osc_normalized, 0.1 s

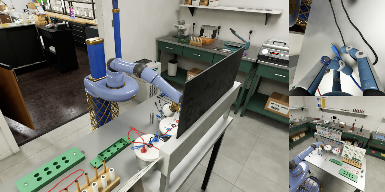R 517 13 20, -65 3 -76, 76 -2 -65, 30, tips 0 29 103, 18 9 147, -18 10 147. Base. Camera 1103 -832 794, -56 65 -51, 75 66 2

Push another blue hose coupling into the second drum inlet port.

[-0.002, -0.004, 0.000, 0.000, 0.000, 0.000, 0.56, 0.000, 0.000, 0.000, 0.000, 0.000, 0.000, 0.001, 0.006, 0.000, 0.000, 0.000, 0.000]
